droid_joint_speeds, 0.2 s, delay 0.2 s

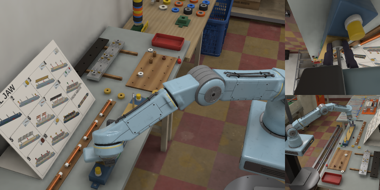R joints -42 65 5 49 -57 90 -92, 606 407 50, 22 -38 -90, 87 50 0, 23. Torso joints 505. Base. Camera 238 1097 1003, 25 -71 -66, -94 -33 0

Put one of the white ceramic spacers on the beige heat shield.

[0.00, 0.00, 0.00, 0.00, 0.00, 0.00, 0.00, 0.48, 0.000, 0.000, 0.000, 0.00]
